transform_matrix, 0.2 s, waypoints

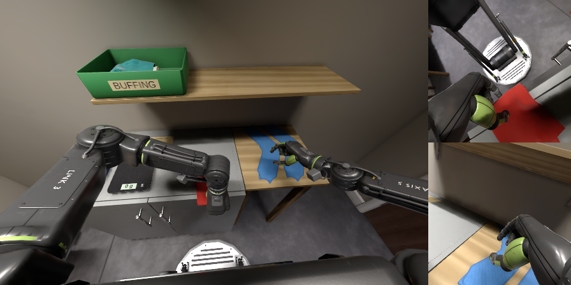R 425 -281 910, 35 43 -83, 90 10 43, 17, tips 15 25 124, 15 69 125, 6 43 74, -10 40 66, -21 39 60. L 307 -18 818, 48 -1 -88, 88 -3 48, 16, tips 15 -25 124, 15 -69 125, 6 -43 74, -10 -40 66, -22 -39 59. Base. Camera 100 -9 1381, 67 -5 -74, -8 -100 0
right matrix: -0.271 0.896 0.352 0.425 0.898 0.103 0.428 -0.281 0.348 0.432 -0.832 0.910; gripper: 0.017; thumb: 0.015 0.025 0.124; index: 0.015 0.069 0.125; middle: 0.006 0.043 0.074; ring: -0.010 0.040 0.066; little: -0.021 0.039 0.060
left matrix: 0.031 0.876 0.481 0.307 0.999 -0.031 -0.008 -0.018 0.008 0.481 -0.877 0.818; gripper: 0.016; thumb: 0.015 -0.025 0.124; index: 0.015 -0.069 0.125; middle: 0.006 -0.043 0.074; ring: -0.010 -0.040 0.066; little: -0.022 -0.039 0.059
base: 0.000 0.000 0.000

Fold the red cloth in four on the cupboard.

right matrix: -0.270 0.896 0.352 0.425 0.898 0.103 0.428 -0.281 0.348 0.432 -0.832 0.909; little: -0.021 0.039 0.059
left matrix: 0.031 0.876 0.481 0.306 0.999 -0.031 -0.008 -0.018 0.008 0.481 -0.877 0.820; gripper: 0.017; middle: 0.006 -0.044 0.074; little: -0.021 -0.040 0.059
